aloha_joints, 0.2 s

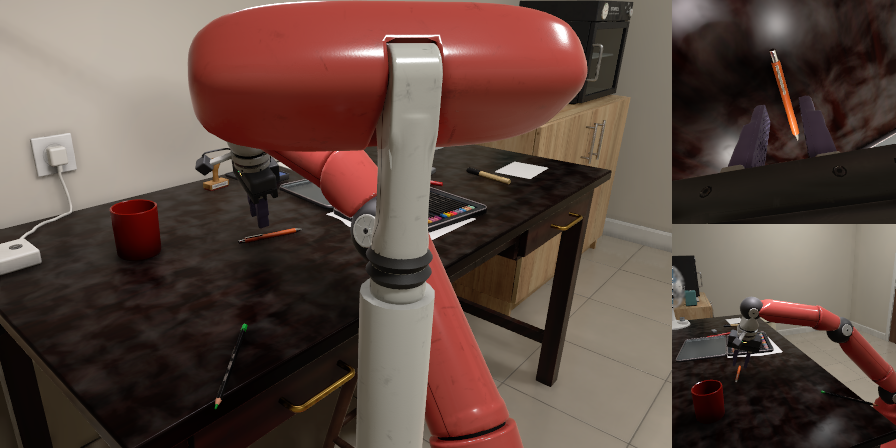R joints -24 35 26 44 -29 90 -75, 599 326 59, 31 -3 -95, 86 44 27, 30. Torso joints 186. Camera -387 211 435, 93 -3 -37, -3 -100 1
[-0.421, 0.620, 0.454, 0.771, -0.501, 1.571, -1.305, 0.27, 0.186]

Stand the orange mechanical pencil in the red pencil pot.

[-0.419, 0.618, 0.454, 0.773, -0.500, 1.572, -1.306, 0.27, 0.186]
